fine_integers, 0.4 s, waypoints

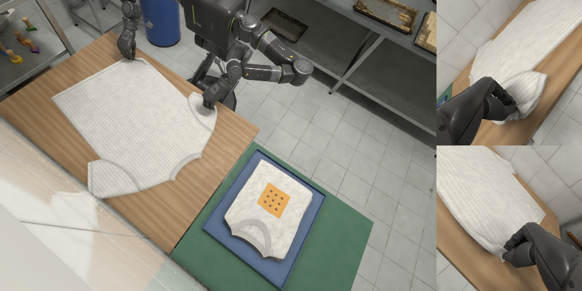R 412 -250 19, 2 0 -100, 98 22 2, 0, tips 14 36 125, 21 52 126, 1 51 127, -13 47 121, -27 49 109. L 404 248 26, 1 -1 -100, -93 38 -1, 0, tips 14 -39 125, 21 -50 126, 4 -51 126, -12 -47 122, -27 -49 109. Base. Camera 974 564 945, -40 -14 -91, -56 82 11
41226,-24976,1920,19592,24381,266,0,1413,3629,12538,2066,5173,12594,125,5073,12705,-1257,4673,12123,-2725,4889,10922,40392,24782,2598,-17526,26009,-228,0,1431,-3949,12497,2150,-5003,12555,416,-5136,12604,-1244,-4718,12198,-2731,-4884,10928,0,0,0

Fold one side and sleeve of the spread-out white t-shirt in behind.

42101,-25158,3017,20697,23627,-61,0,1894,7351,10734,1867,3185,11698,536,3783,12042,-1250,4641,12108,-2711,4963,10921,42838,24322,5337,-18022,25800,47,0,1934,-7377,10813,1923,-3143,11669,486,-4069,12073,-1242,-4746,12194,-2796,-4970,10917,-6,12,2
